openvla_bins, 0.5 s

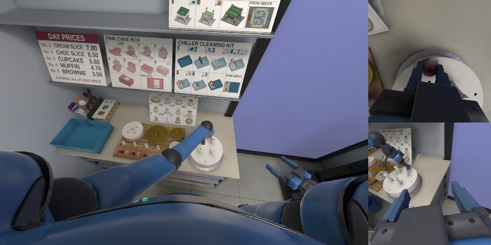R 483 214 644, -36 -45 82, 92 -33 23, 94. L 175 93 953, 17 31 94, 86 42 -30, 31. Base. Camera 940, 0 -58 -82

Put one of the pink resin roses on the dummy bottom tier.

128 128 128 128 128 128 255 128 132 133 128 128 128 117 128 128 128
